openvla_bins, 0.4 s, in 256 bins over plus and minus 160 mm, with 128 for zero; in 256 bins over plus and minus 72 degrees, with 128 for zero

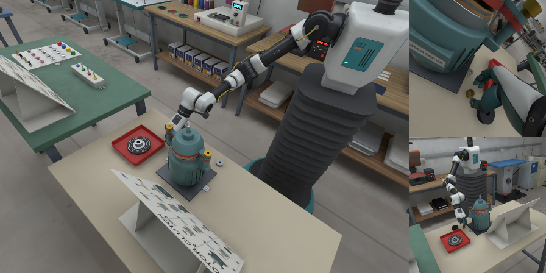R -131 24 977, -8 70 71, -69 48 -55, 33, tips 15 23 124, 24 71 126, 6 71 125, -10 40 66, -21 39 60. Base. Camera 770, 8 -70 -71

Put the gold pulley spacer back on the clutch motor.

127 139 140 128 128 128 88 128 128 128 128 128 128 128 128 128 128 128 128 128 128 128 128 128 128
